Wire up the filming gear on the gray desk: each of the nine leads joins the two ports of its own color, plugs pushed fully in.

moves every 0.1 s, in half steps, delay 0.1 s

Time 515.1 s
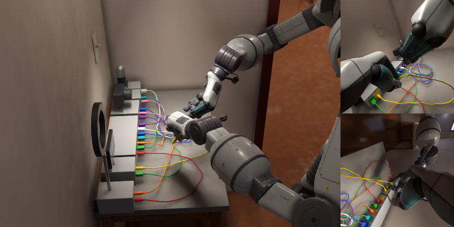C535 R510718562422562506502512401010t521536653i523580655m509554593e611699677 L499734547489591540569536438000t521453654i524431656m509445582e586703415

hold
Re513524485
Re524544472
Re528552463
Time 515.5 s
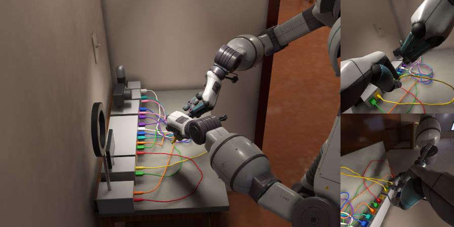C535 R509718563422562506502512401010t521536653i523580655m509554593e611700676 L498734547489591540570536438000t521453654i524431656m509445582e586703415

Re527548462
R501500496e528548458
Re521538467
hold
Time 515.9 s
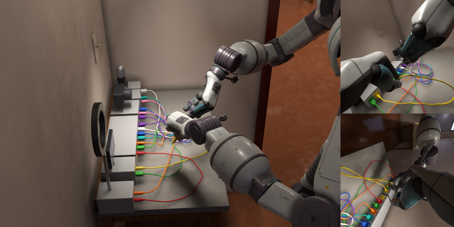C535 R509718563422562505503512401010t521536653i523580655m509554593e617711669 L499735547489591540570536438000t521453654i524431656m509445582e586703415

hold
hold
hold
hold
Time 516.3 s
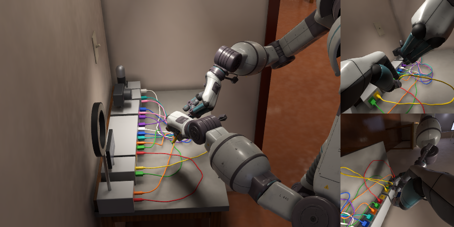C535 R509718563422562506502512401010t521536653i523580655m509554593e618713667 L498734548489591540570536438000t521453654i524431656m509445582e586703415

R491496508499506496500
R479492519497512491500
R463490532494518486500
R450492539493524481500
